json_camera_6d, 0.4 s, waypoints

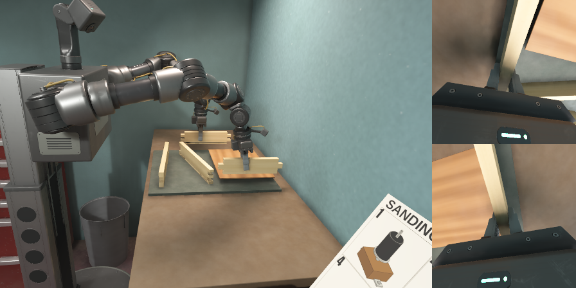R 115 86 1127, 11 93 34, 16 32 -93, 18. L -82 -33 1474, -5 94 33, 17 33 -93, 18. Base. Camera 538, 5 -95 -32
{"right": {"position": [0.115, 0.086, 1.127], "rotation": [0.981, -0.161, 0.111, 0.159, 0.324, -0.933], "gripper": 0.018}, "left": {"position": [-0.082, -0.033, 1.474], "rotation": [0.985, -0.012, 0.171, 0.166, 0.331, -0.929], "gripper": 0.018}, "base": [0.000, 0.000, 0.000]}

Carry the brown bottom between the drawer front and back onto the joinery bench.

{"right": {"position": [0.115, 0.101, 1.131], "rotation": [0.980, -0.165, 0.108, 0.158, 0.325, -0.932], "gripper": 0.000}, "left": {"position": [-0.031, -0.073, 1.459], "rotation": [0.985, -0.010, 0.171, 0.165, 0.332, -0.929], "gripper": 0.000}, "base": [0.000, 0.000, 0.000]}
